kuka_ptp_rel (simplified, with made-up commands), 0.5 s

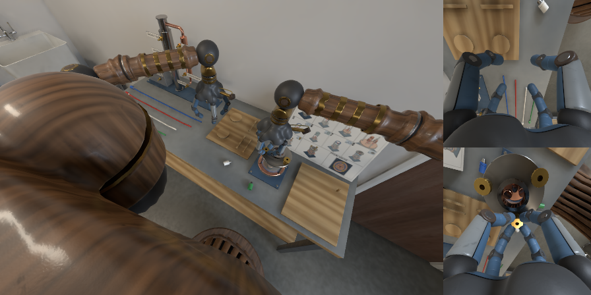R joints 11 88 -94 107 87 -87 -66, 530 135 1023, 0 0 -100, -95 31 0, 20, tips 0 -20 178, 20 0 178, 0 20 178, -20 1 178. L joints 82 84 -89 121 85 -94 89, 534 448 1048, 0 0 -100, -64 -76 0, 84, tips 0 52 179, 52 0 179, 0 -52 179, -52 0 179. Torso joints 376. Camera 94 48 1609, 45 35 -82, 61 -79 0

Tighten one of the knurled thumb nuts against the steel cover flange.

R: PTP_REL {A1 0.04, A2 -0.84, A3 0.62, A4 0.03, A5 -0.68, A6 -0.83, A7 50.79}
R: GRIP(5.4)
L: PTP_REL {A1 -0.01, A2 -0.01, A3 -0.02, A4 -0.05, A5 -0.01, A6 0.01, A7 -0.04}
L: GRIP(84.3)
